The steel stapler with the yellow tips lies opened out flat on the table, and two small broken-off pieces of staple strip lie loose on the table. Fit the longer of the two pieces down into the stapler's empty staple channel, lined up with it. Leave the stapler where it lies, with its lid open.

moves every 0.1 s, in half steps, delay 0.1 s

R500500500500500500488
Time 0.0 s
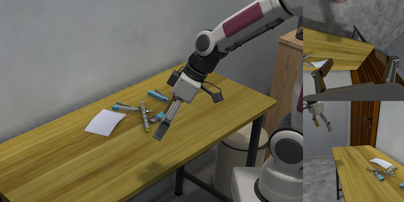C530 R509692545457590498479488403144

R498500506504496500500
R497502514510492500475
R491506532522482497500
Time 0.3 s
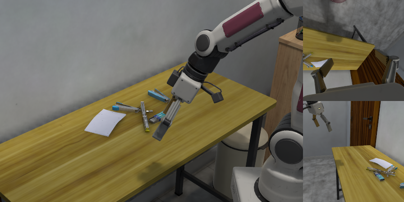C530 R509692545457590499479488403144

R488508551534472495464
R483512573548460492500
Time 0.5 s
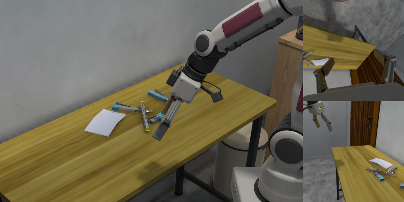C530 R509693547457590501482492402127

R480514591558452492488
R478518607564444489500
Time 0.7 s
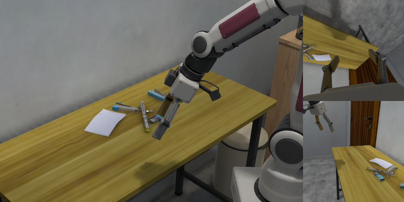C530 R508694552458591507492503400107

R479522615568440487487
R483522619565438485500
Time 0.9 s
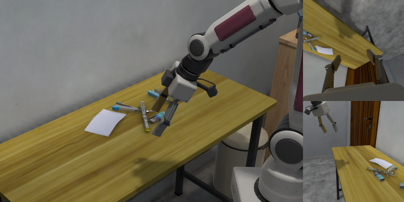C530 R506695560459590516506520402095

R485522615559440485500
R488520607553444486487
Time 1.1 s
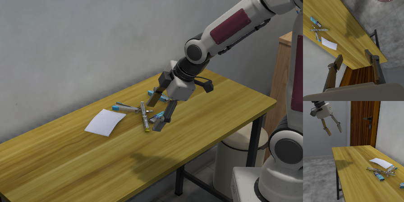C530 R505697569460588525523536410082

R494518588542456490500
R497514570532466495500
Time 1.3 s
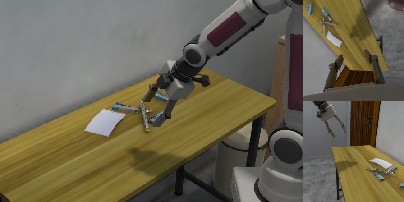C530 R504699577459586531538547421070

R498512556524474497500
R500510550522478499500
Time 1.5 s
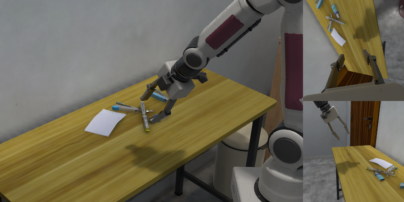C530 R503700583457583535548554430070

R502510548518478499500
R502508546518478499489
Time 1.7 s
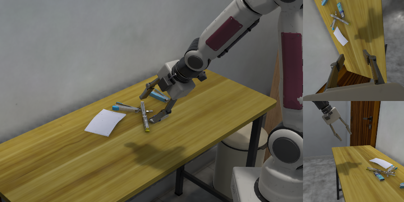C530 R503701587455582537552557437070

R501512560522470493500
R499518580527458487500
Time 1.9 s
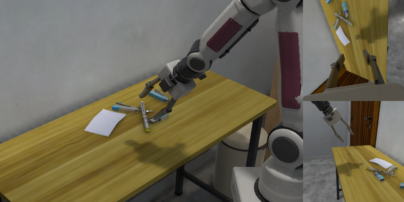C530 R503702591453580538556560443069

R498526602535446481500
R499532616539438480500
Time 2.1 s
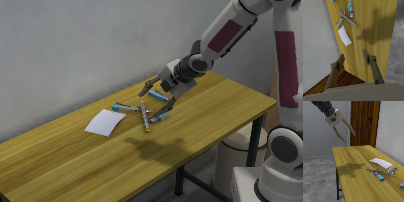C530 R503703596452578539562562452070

R499536624539430482474
R501540628539424486500
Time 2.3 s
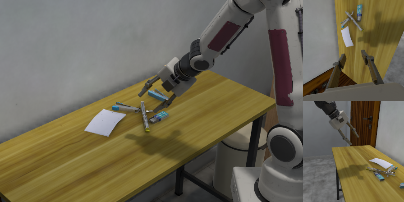C530 R503706604450577538572562469058

R503546630540420488476
R505550626538416490500
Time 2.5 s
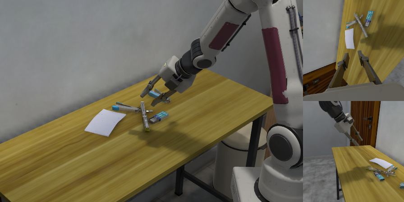C530 R503708614446576536579561491033

R505552622538416490497
R505550614538414490500
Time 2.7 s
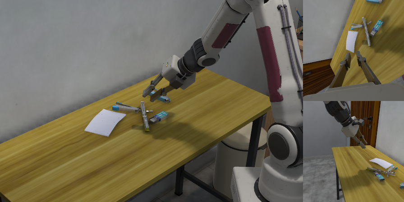C530 R503712625440574531580558515021

R504550606538414490500
R506550598538414488500
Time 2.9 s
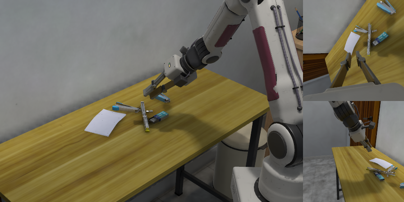C530 R503716634436573524575553539018

R506552592537416486500
R506552586539416484500
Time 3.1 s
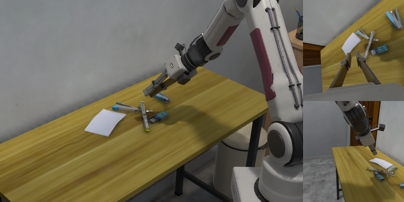C530 R503720642433573515565547560018

R506550584539418482500
R503550578539418478500
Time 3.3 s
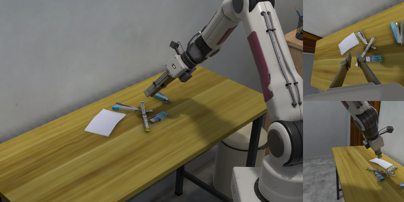C530 R504724649434574507550537578018

R503550576539420476500
R503546568537426474500
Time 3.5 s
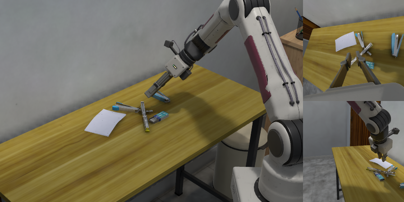C530 R504728655437577501533526591018

R503542560533436477500
R500534548527448479500
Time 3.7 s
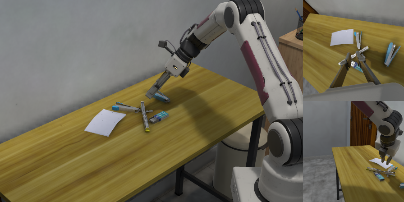C530 R504732661442582495514515598018

R500528536521460483500
R499518524515472487500
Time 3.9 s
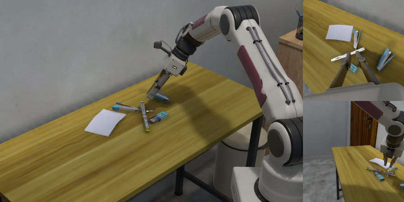C530 R505735665448585493498507600018

R499512516512482492500
R500506510
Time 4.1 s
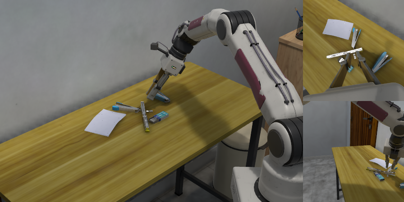C530 R505736667453588493489503599018

hold
hold
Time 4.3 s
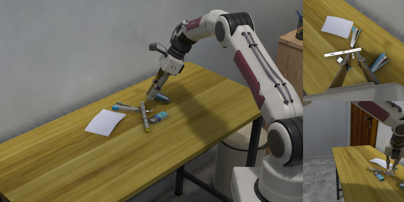C530 R504737668455589493486500599018

hold
hold
R500516498
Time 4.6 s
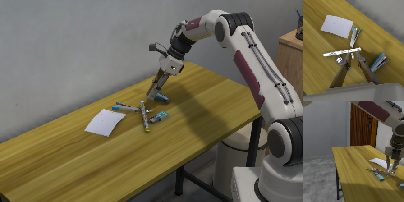C530 R505737668455589493485500599018

R500532496
R502548492
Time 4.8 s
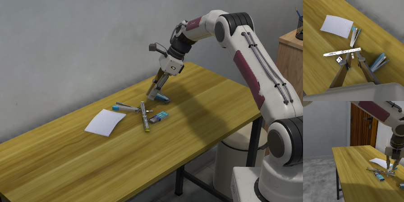C530 R505737668455589494485500599018

R502550492
R502546492500498500500
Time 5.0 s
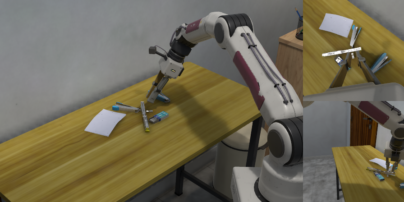C530 R505741668455589493485500599018

R502540492
R502536494
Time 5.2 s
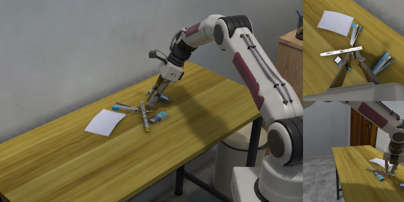C530 R505745667455589493485500599018

R500528496
R500522498
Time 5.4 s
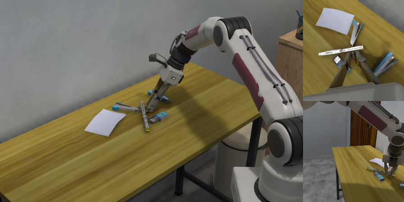C530 R505748666455589493484500599018

R500514500
R500510500
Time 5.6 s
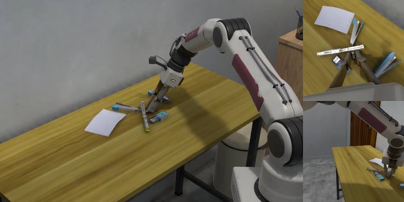C530 R505750666455589493484500599018

R500506500
hold
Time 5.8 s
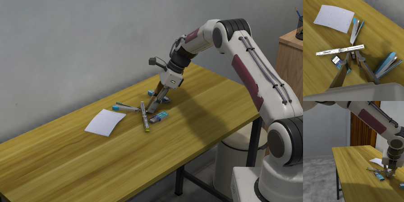C530 R505751666455589493484500599018

hold
R500502500500500500490
hold
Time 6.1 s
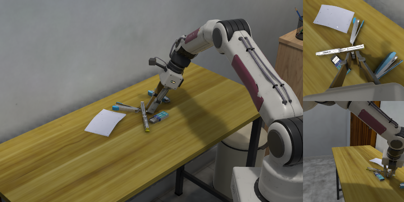C530 R505751666455589493484500599018

hold
hold
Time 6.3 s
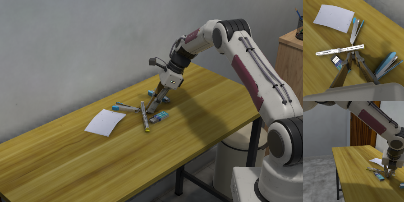C530 R505751666455589493484500599009

R500500500500500500497
hold
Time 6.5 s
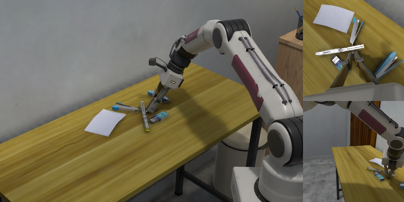C530 R505751666455589493484500599009

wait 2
R500488500
R500476500502502500500
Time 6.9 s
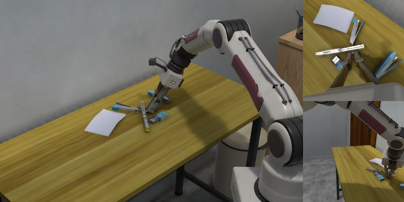C530 R505751666455589493484500599008

R500454500502508504500
R498442500502516508500
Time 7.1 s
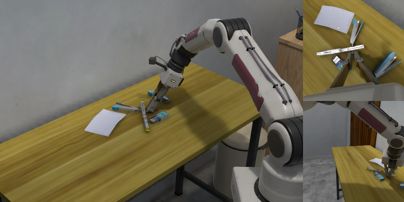C530 R505749666455589494485499599008

R496448502501536514500
R494464504499554520500
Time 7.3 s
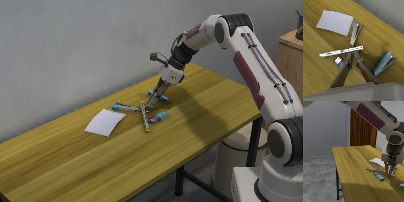C530 R505744666453588496489498599008

R494482504497568522500
R492492504497574520500
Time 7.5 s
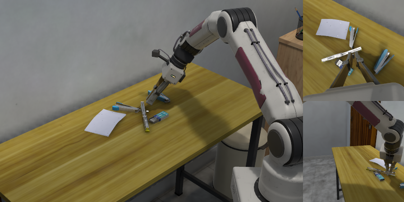C530 R504742667448585503504499600008

R492498504497578516500
R490500502498580510500
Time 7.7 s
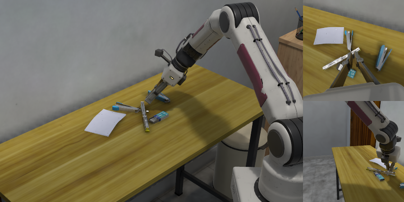C530 R503741667445582514524500597008

R490500502498582506500
R488500503500582502500
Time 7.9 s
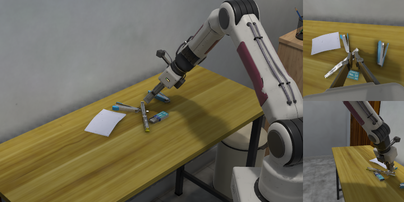C530 R502741667446580525544502590008

R488502503502582500500
R488502503502580496500
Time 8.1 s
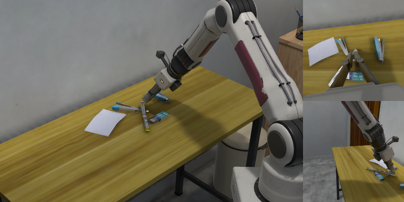C530 R501741668452580536563503578008

R488506501502574496500
R488506501500568496500
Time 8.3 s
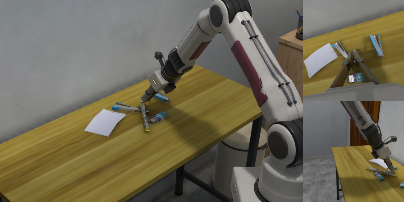C530 R500741668462580546578502562008

R488508503500562496500
R488510503500558496500
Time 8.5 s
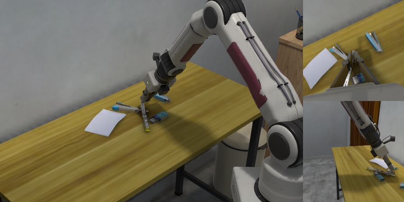C530 R499742668471580552588501547008

R488512503498554496500
R490514500496548498500
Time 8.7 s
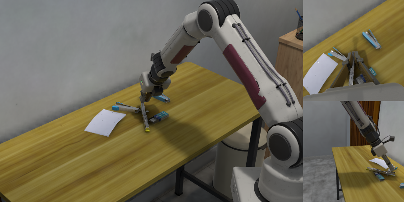C530 R498742669481581556594500533008

R492512500496538498500
R494510500498526500500
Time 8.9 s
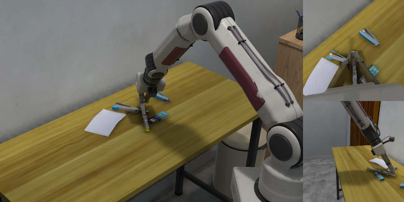C530 R498743669488581557598500520008

R496508500498516500500
hold
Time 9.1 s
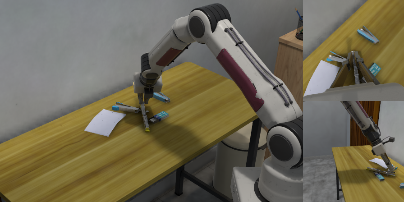C530 R497744669493582557599500513008

R498502502500504500500
hold
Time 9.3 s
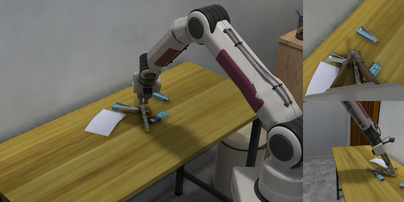C530 R497745669494582557599500511008

R500500500
hold
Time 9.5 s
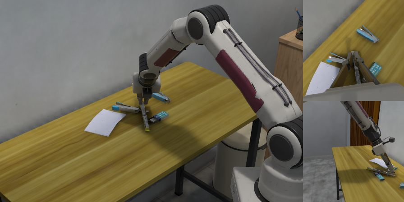C530 R497745669494582557599500510008

hold
hold
hold
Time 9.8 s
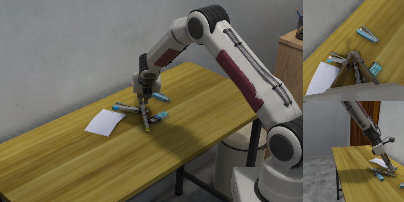C530 R497745669494582557599500510008

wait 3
R498502500
R496504500
hold
R498504500
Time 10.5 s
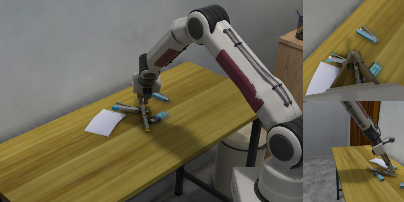C530 R497745669494582557599500510008

hold
hold
